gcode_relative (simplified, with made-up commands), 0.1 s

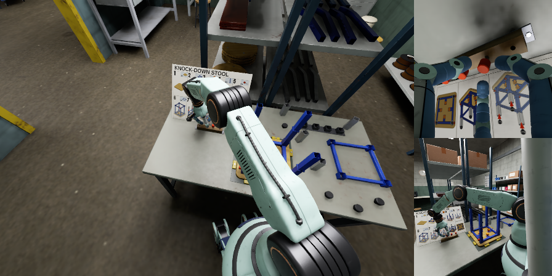R 608 79 67, -11 -23 -97, 99 8 -13, 35, tips 0 -25 146, 23 13 146, -22 13 147. Base. Camera 42 195 783, 54 -12 -84, -21 -98 0

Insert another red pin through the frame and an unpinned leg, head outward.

G91 G1 X0.0 Y-0.1 Z-0.4 A0.0 B0.0 C0.0 S35.5
